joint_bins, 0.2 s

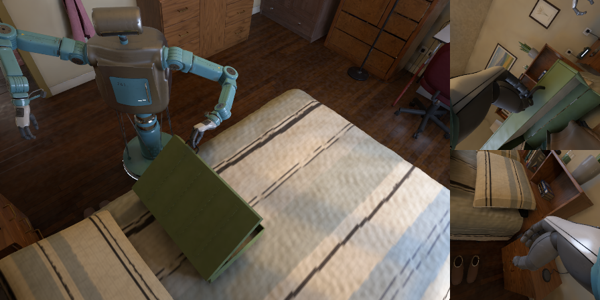R joints -10 113 14 119 83 -48 45, 473 -376 362, -7 0 -100, 100 0 -7, 36, tips 15 21 124, 21 72 125, 4 72 125. L joints -13 67 20 110 131 -30 -73, 496 359 346, 60 -34 -73, -50 55 -67, 0, tips 15 -40 124, 21 -51 125, 5 -53 125. Torso joints 280. Base. Camera 1345 424 1409, -61 6 -79, 1 100 7

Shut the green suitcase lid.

128 128 128 128 128 128 128 98 128 128 128 128 128 128 128 128 128 128 128 129 128 128 127 128 0 128 128 128 128 128 128 128 128 128 128 128 128 128
